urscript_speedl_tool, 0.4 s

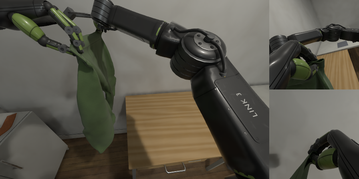R -179 58 570, -25 72 65, -20 -69 69, 0, tips 15 45 122, 23 54 125, 4 54 124, -12 49 122, -28 51 109. L -146 66 235, 58 82 -3, -76 52 -40, 0, tips 16 -47 121, 20 -60 126, 4 -57 124, -12 -53 122, -28 -55 110. Base. Head -6 38. Camera 1449, 0 61 79, 100 0 0

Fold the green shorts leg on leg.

speedl(in_tool([-0.116, -0.022, -0.034, 0.00, 0.00, 0.00]), a=5) # right
rq_move(255) # right
set_thumb([0.000, 0.000, 0.000]) # right
set_index([0.000, 0.000, 0.000]) # right
set_middle([0.000, 0.000, 0.000]) # right
set_ring([0.000, 0.000, 0.000]) # right
set_little([0.000, 0.000, 0.000]) # right
speedl(in_tool([0.020, -0.103, 0.064, 0.01, 0.00, 0.00]), a=5) # left
rq_move(255) # left
set_thumb([0.000, 0.000, 0.000]) # left
set_index([0.000, 0.000, 0.000]) # left
set_middle([0.000, 0.000, 0.000]) # left
set_ring([0.000, 0.000, 0.000]) # left
set_little([0.000, 0.000, 0.000]) # left
set_base([0.000, 0.000, 0.000])
set_head([0.00, 0.00])
